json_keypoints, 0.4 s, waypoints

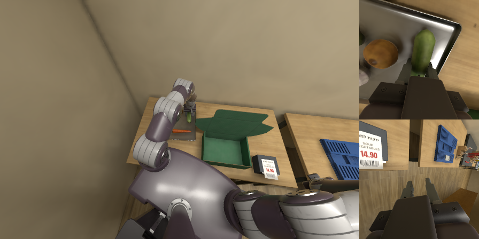R 341 -500 256, 45 -49 -75, 50 -56 66, 34. L 528 244 22, 0 0 -100, 48 -88 0, 38. Base. Camera 1 33 884, 44 26 -86, 50 -87 0
{"right": {"points": [287.4, -441.0, 345.7, 327.4, -484.7, 237.9, 354.5, -515.0, 274.0]}, "left": {"points": [528.0, 244.1, 142.4, 541.6, 219.0, 22.3, 514.0, 269.6, 22.5]}, "base": [0.0, 0.0, 0.000]}

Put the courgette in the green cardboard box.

{"left": {"points": [527.3, 243.4, 159.9, 538.8, 222.0, 39.8, 515.1, 265.4, 40.0]}, "base": [0.0, -0.2, 0.000]}
